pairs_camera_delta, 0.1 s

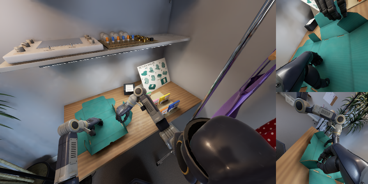R -104 196 629, -12 82 56, -88 17 -43, 2, tips 17 37 124, 21 54 125, 4 55 125, -13 54 122, -27 53 110. L -293 271 668, -1 77 64, -32 61 -73, 61, tips 16 -11 124, 21 -90 125, 4 -84 125, -12 -86 122, -28 -88 109. Base. Camera 652, 0 -77 -64

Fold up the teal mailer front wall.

R: position x=+8 y=+13 z=-27 rotation rx=+0.0 ry=+3.3 rz=+8.6 grip=+11 thumb thumb_x=-1 thumb_y=-8 thumb_z=+0 index index_x=+0 index_y=+8 index_z=+0 middle middle_x=+0 middle_y=+8 middle_z=+0 ring ring_x=+0 ring_y=+9 ring_z=+0 little little_x=+0 little_y=+9 little_z=+0 | L: position x=+1 y=+18 z=+7 rotation rx=-1.5 ry=+0.4 rz=+0.3 grip=+2 thumb thumb_x=-1 thumb_y=+2 thumb_z=+1 index index_x=+0 index_y=+3 index_z=+1 middle middle_x=+0 middle_y=-1 middle_z=+1 ring ring_x=+0 ring_y=-1 ring_z=+0 little little_x=+0 little_y=+0 little_z=+0 | base forward=+0 left=+0 turn_left=+0.0
